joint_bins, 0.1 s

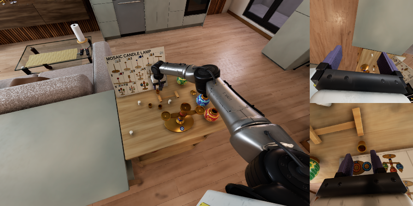R joints 73 40 -99 47 95 -66 31, 631 -451 76, 0 0 -100, 42 91 0, 46. L joints 116 64 -96 118 108 -100 124, 420 310 445, 0 0 -100, 93 -36 0, 94. Torso joints 394. Base. Camera 212 -46 749, 40 -36 -84, -66 -75 0

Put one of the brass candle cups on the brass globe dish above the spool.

123 124 130 120 128 131 125 125 128 128 128 128 128 128 128 255 128 128 128 128
